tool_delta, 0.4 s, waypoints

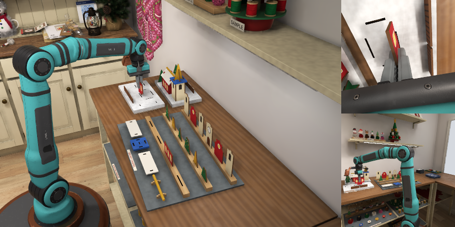R -182 809 1537, 0 100 0, -92 0 -39, 3. Base. Camera 893, -1 54 84, 100 2 0

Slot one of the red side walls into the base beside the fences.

R499500511500500500497 B500500500
